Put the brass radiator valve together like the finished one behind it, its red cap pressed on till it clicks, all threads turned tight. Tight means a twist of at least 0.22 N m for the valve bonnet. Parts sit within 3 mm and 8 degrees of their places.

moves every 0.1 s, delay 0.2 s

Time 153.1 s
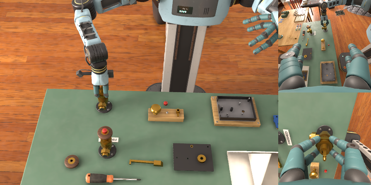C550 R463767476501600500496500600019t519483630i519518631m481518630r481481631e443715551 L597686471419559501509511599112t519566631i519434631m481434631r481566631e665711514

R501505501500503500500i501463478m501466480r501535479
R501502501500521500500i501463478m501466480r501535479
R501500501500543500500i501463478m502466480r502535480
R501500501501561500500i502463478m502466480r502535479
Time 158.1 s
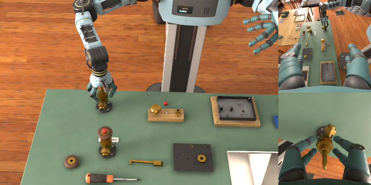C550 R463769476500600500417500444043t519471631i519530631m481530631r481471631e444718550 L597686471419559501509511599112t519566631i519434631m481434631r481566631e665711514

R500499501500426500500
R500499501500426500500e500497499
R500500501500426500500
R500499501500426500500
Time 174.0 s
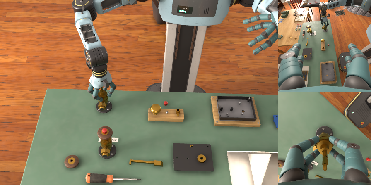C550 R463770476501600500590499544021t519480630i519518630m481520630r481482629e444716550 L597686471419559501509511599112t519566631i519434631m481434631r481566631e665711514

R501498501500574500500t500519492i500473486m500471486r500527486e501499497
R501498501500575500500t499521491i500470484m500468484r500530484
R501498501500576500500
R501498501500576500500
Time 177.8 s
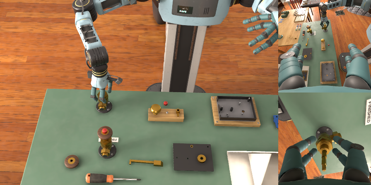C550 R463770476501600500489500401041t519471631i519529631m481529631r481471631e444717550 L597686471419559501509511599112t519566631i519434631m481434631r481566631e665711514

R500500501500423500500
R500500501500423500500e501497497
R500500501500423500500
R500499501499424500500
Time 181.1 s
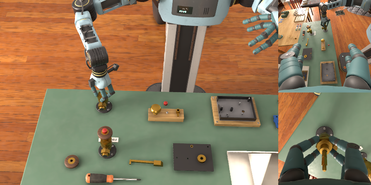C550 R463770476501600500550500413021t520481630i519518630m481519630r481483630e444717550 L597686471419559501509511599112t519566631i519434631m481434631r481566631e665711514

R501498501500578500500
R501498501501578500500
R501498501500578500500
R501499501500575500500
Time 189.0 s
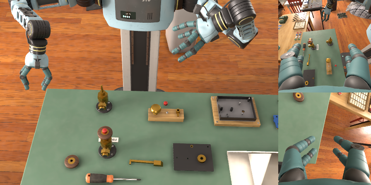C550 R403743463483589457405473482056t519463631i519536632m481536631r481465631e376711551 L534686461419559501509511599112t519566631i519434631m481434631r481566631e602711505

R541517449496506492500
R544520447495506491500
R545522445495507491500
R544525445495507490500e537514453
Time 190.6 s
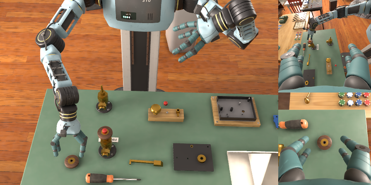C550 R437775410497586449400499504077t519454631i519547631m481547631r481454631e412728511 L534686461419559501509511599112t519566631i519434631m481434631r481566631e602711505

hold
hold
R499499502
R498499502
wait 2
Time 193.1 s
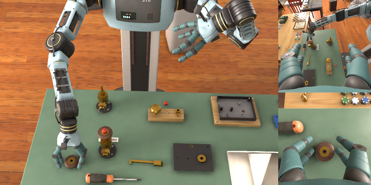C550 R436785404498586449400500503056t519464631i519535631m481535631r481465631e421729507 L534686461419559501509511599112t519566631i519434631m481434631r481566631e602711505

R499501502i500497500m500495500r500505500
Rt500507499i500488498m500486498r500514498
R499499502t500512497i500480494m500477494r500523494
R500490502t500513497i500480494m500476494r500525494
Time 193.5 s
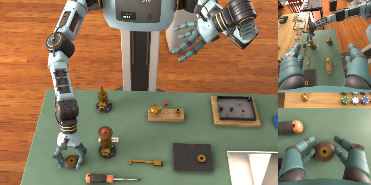C550 R436785404498586449400500503043t519470631i519528631m481533631r481466631e421730507 L534686461419559501509511599112t519566631i519434631m481434631r481566631e602711505

R500480504500499500500t500496501i500508501m500497500r500504500
R502466508500498500500m500497500e485488502
R505456515500496500500m500496500r500505500e476485506
R509449526500494500500
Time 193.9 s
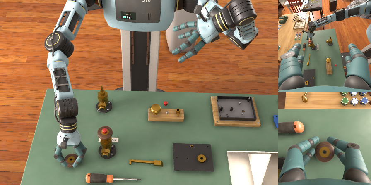C550 R436781405498586449400500503032t519474630i519522629m481533631r481466631e419728508 L534686461419559501509511599112t519566631i519434631m481434631r481566631e602711505

R513447537500492499500m500494499r500507499
R517448546500490499500m500493499r500507499
R519452553500489500500r500508499
R522457558501489500500m500492499
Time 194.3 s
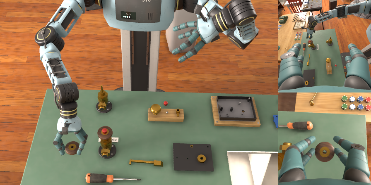C550 R440766413502586448400500496043t519470631i519530631m481533631r481467631e408725512 L534686461419559501509511599112t519566631i519434631m481434631r481566631e602711505

R523461561501489500500m500491499r500509499e470490520
R524466564501488500500r500510498
R524470565501488500500m500490499
R525474567501488500500r500511498
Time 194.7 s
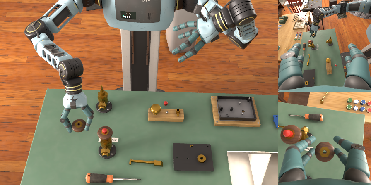C550 R447753431508585448401500484043t519470631i519530631m481533631r481467631e398722519 L534686461419559501509510599112t519566631i519434631m481434631r481566631e602711505

R525476568501488500500m500489498
R526480569501489500500m500488498r500511498
R526484568501490500500m500487498r500512498
R525491565501491500500e489496512
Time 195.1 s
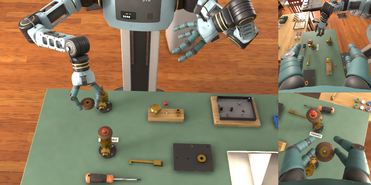C550 R455746451514585450404499473043t519470631i519530631m481533631r481467631e391721525 L534686461419559501509510599112t519566631i519434631m481434631r481566631e602711505

R522497559502492500500m500486498r500513498e491497510
R517507545502494500500e493500508
R511514531m500485498r500514498
R506514517501497500500m500485497
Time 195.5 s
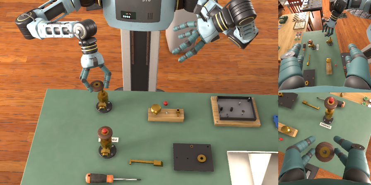C550 R463744469518586451407499464043t519470631i519530631m481533631r481467631e388720529 L534686461419559501509511599112t519566631i519434631m481434631r481566631e602711505

Rm500484497r500515497
hold
Rm500484497r500516497
Rm500483496r500517497
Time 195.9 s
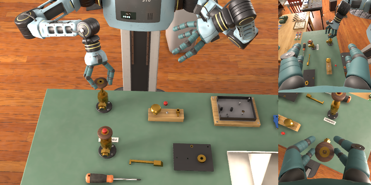C550 R464747472519586452407499462043t519470631i519530631m481533631r481467631e387721530 L534686461419559501509511599112t519566631i519434631m481434631r481566631e602711505

hold
Rm500482496
R501501501r500518496
R502502502m500482496r500519496
R502507502
R501510502m500481496r500520496
R500515501
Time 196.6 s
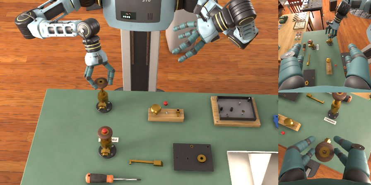C550 R465748473519586453407499462043t519470631i519530631m481532631r481467631e387721530 L534686461419559501509511599112t519566631i519434631m481434631r481566631e602711505

R500516501m500480495r500521495
R499515501
R500512502r500522495
Rm500479495
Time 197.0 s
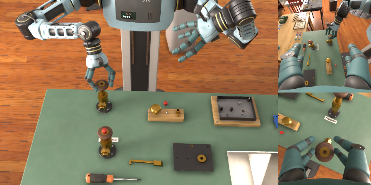C550 R465752473519586453407499462043t519470631i519530631m481532631r481467631e387723531 L534686461419559501509511599112t519566631i519434631m481434631r481566631e602711505

R500504501
Rr500523494
Rm500478494
Rr500524494
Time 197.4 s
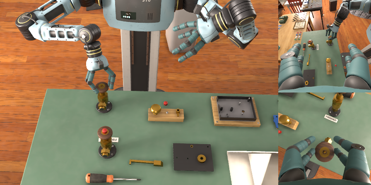C550 R465755473519586453407499462043t519470631i519530631m481532631r481467631e387724532 L534686461419559501509511599112t519566631i519434631m481434631r481566631e602711505

Rm500477494
Rt500493500i500507500m500483496r500518496
R500499501t500487500i500513500m500491498r500510498
Rm500493498r500508498
R500496501500501500500m500495499r500506499
R499493501i500504500m500496499r500505499
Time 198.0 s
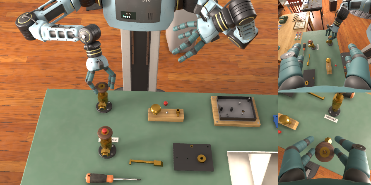C550 R465755473519586453407499462059t519462631i519537631m481533631r481467631e387724532 L534686461419559501509511599112t519566631i519434631m481434631r481566631e602711505

R499489501m500498499r500503499
R500487502500500500500m500499500r500501500
R500489502m500501500r500499500
Rm500502500r500497500
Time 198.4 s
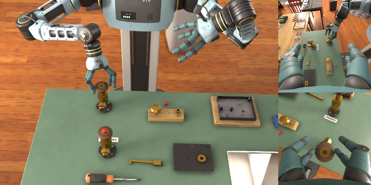C550 R465753473518586453407499463069t519457631i519542631m481534631r481467631e387723531 L534686461419559501509511599112t519566631i519434631m481434631r481566631e602711505

Rm500503500r500496500
Rm500505500r500494500
Rm500506500r500493500
Rm500506500r500494500
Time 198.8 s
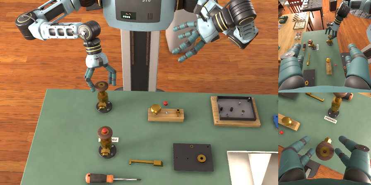C550 R465751473518586453407499463069t519457631i519543631m481537631r481464631e387722531 L534686461419559501509511599112t519566631i519434631m481434631r481566631e602711505

R501498501t500506500i500494500m500493500r500507500
R503490505500498500500t500512500i500488500m500487500r500512500
R507483510499496499500t500512500i500488500
R522481514498492498500t500512500i500488500m500488500r500512500
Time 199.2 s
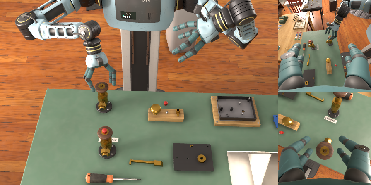C550 R465751473519586453407499463065t519460631i519541631m481538631r481462631e388722530 L534686461419559501509511599112t519566631i519434631m481434631r481566631e602711505

R539486518498489497500t500505500i500490500m500495500r500505500
R555496518497484497500t500505500i500495500m500495500r500505500e526505472
R566506517496480496500t500501500i500498500m500499500r500501500e532510470
R571515515496477496500t500507499i500491498m500490498r500511498e533516472
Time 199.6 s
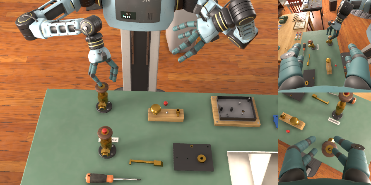C550 R472746477524585453411500455039t519472631i519527631m481526631r481473631e391722526 L534686461419559501509511599112t519566631i519434631m481434631r481566631e602711505

R572522514495475495500t500503500i500498500m500499500r500502500e537518475
R571528513495475495500t500507498i500489497m500489497r500511497
R569533511495474494500t500499501i500502501m500503501r500497501
R566538508495475494500
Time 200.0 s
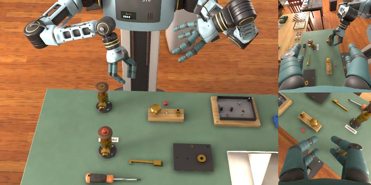C550 R494750480537582457423501436029t519477631i519522630m481521630r481479630e402727517 L534686461419559501509511599112t519566631i519434631m481434631r481566631e602711505

R563543506495476494500t500497501
R557547503495478495500
R550548500496481495500e529523497
R539545498497485496500r500499500e524519499
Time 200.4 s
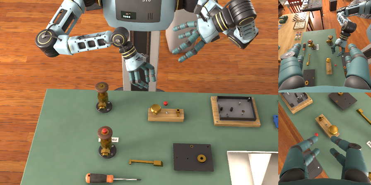C550 R514761482552578465443501418031t519476631i519523631m481523631r481477631e413735513 L534686461419559501509511599112t519566631i519434631m481434631r481566631e602711505

R528539496497490497500e519515500
R516528497
hold
hold
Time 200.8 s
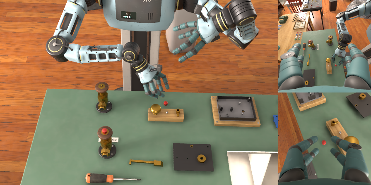C550 R527775481559575471456500410032t519476631i519524631m481524631r481476631e420740513 L535686461419559501509511599112t519566631i519434631m481434631r481566631e602711505

hold
hold
hold
hold
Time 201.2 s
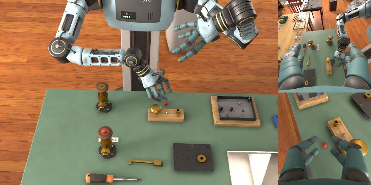C550 R528777481560574471457500410032t519476631i519524631m481524631r481476631e420741513 L534686461419559501509511599112t519566631i519434631m481434631r481566631e602711505

hold
R503503500500499500500t500503499i500496499m500496499r500505499
R507508498t500509497i500485496m500486496r500515496
R511514496501499500500t500504499i500494498m500494498r500506498
R512518495t500510497i500484495m500485495r500515495
R511517496t500497502i500506502m500506502r500494502
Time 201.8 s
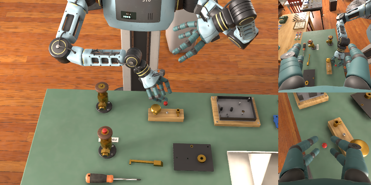C550 R529779480560574471458500409020t519481630i519517630m481517629r481483630e422742513 L534686461419559501509511599112t519566631i519434631m481434631r481566631e602711505

R509515497
hold
R502506500
hold
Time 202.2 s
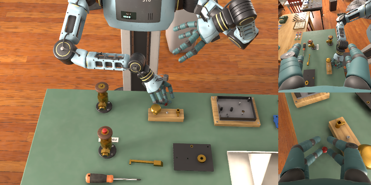C550 R533784479561575472458501409021t519480631i519518630m481518630r481482630e426744513 L535686461419559501509511599112t519566631i519434631m481434631r481566631e602711505

hold
hold
Rt500505500i500495500m500496500r500505500
R500502501
Rt500505500i500495500
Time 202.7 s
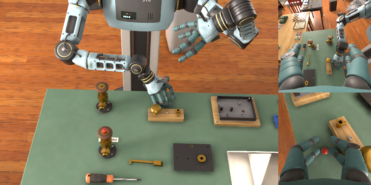C550 R534785479561575472458500409026t519479631i519521631m481521631r481480631e426744513 L534686461419559501509511599112t519566631i519434631m481434631r481566631e602711505

R499503500t500505500i500495500m500496500r500505500
R499502500t500505500i500495500m500496500r500505500
Rt500505500i500495500m500495500r500505500
Rt500505500i500495500m500495500r500506500
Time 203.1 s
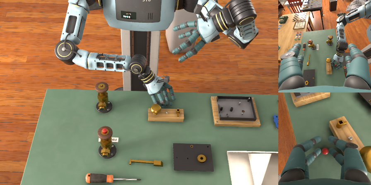C550 R534785479561574472458501409013t519486631i519515631m481518631r481483631e426744513 L534686461419559501509511599112t519566631i519434631m481434631r481566631e602711505

R499500499t500505500i500495500m500500501r500501500
R499493499499501500500t500505500i500495500m500501500
R498485499t500505500i500495500
R494471500499503500500t500501500i500499500m500497499r500504499e494488495
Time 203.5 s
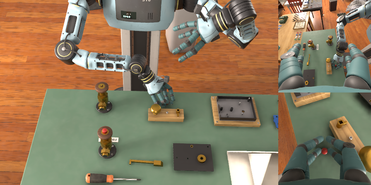C550 R534785479561575473458501409002t519492631i519509631m481515632r481483632e426744513 L534686461419559501509511599112t519566631i519434631m481434631r481566631e602711505

R487459501499504500500t500503498i500495497m500491497r500509497e489483494
R476451501500507500500i500496498m500492498r500507498e481480495
R466448499500508500500t500505497i500493496m500490496r500510496e473479498
R456449498500510500500t500502499i500497499m500494498r500506498e466479502
